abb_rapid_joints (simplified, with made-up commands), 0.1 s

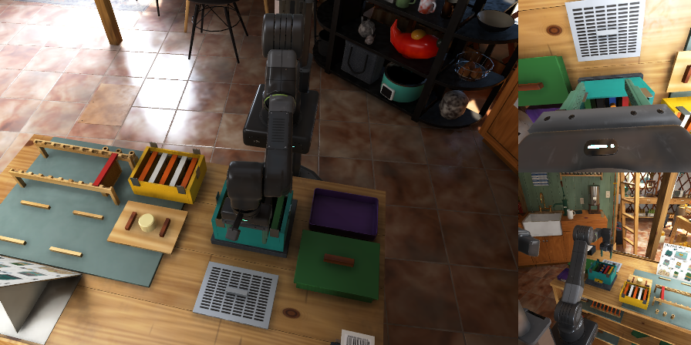R joints -9 48 55 0 77 9, 690 28 1046, 0 0 -100, 0 -100 0, 74. Torso joints 489. Base. Camera 1162 173 1893, -62 -15 -77, -22 98 -1
MoveAbsJ [-8.5,47.5,54.8,-0.1,77.3,8.5], v10, fine, tool0;
g_MoveTo 74.3;
Set_torso [489.1];
Set_base [0.0,0.0,0.0];

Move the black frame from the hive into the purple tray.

MoveAbsJ [-10.0,40.5,64.5,-0.1,75.1,10.0], v400, fine, tool0;
Set_base [0.1,-0.1,0.0];
